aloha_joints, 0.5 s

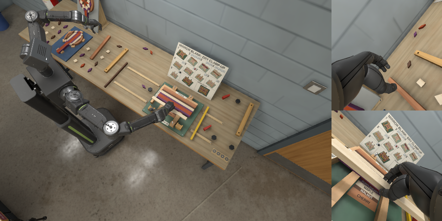R joints 64 83 -70 70 122 -42 -44, 534 -566 127, 21 5 -98, 95 24 22, 15, tips 13 27 104, 20 54 105, 5 54 105, -9 35 47, -18 35 43. L joints 123 67 -115 115 76 -65 51, 523 287 231, 0 0 -100, -100 0 0, 40, tips 13 -13 104, 20 -66 105, 5 -65 105, -9 -34 55, -18 -33 50. Torso joints 733. Base. Camera 158 -966 1355, 26 30 -92, 75 -66 0
[2.151, 1.177, -2.011, 2.000, 1.319, -1.133, 0.889, 0.49, 0.013, -0.013, 0.104, 0.020, -0.066, 0.105, 0.005, -0.065, 0.105, -0.009, -0.034, 0.055, -0.018, -0.033, 0.050, 1.117, 1.450, -1.228, 1.217, 2.123, -0.725, -0.776, 0.19, 0.013, 0.027, 0.104, 0.020, 0.054, 0.105, 0.005, 0.054, 0.105, -0.009, 0.035, 0.047, -0.018, 0.035, 0.043, 0.733, 0.000, 0.000, 0.000]

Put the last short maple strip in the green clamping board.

[2.150, 1.177, -2.011, 2.000, 1.320, -1.133, 0.888, 0.49, 0.013, -0.013, 0.104, 0.020, -0.066, 0.105, 0.005, -0.065, 0.105, -0.009, -0.034, 0.055, -0.018, -0.033, 0.050, 1.046, 1.378, -1.235, 1.120, 2.172, -0.706, -0.872, 0.01, 0.015, 0.045, 0.098, 0.019, 0.044, 0.102, 0.004, 0.045, 0.102, -0.009, 0.035, 0.047, -0.018, 0.035, 0.043, 0.733, 0.000, 0.000, 0.000]
